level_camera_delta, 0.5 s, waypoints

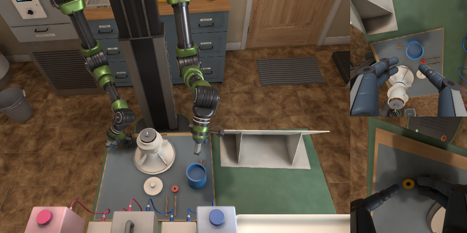R -393 1165 694, -2 100 -1, 94 2 34, 33, tips 0 -26 129, 12 24 130, -12 25 131. L 21 900 520, 0 100 0, -31 0 -95, 42, tips 0 30 145, 12 -29 147, -12 -29 147. Base. Camera 1983, -7 80 60, 100 9 0

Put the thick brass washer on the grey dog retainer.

R501503500500500500501t500500500i500499500m500500500 L500500500500500500499t500500500i500500500m500500500 B500500500
